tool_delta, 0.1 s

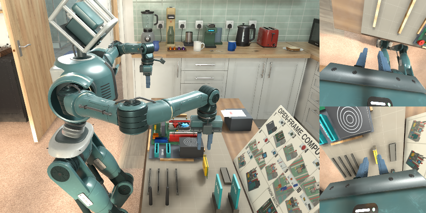R 167 555 835, 0 100 0, 100 0 -2, 26. L -67 519 1409, 0 100 0, -2 0 -100, 31. Base. Camera 683, 0 42 91, 100 0 0

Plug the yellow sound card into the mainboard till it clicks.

R487507516500500500500 L500500500500500500500
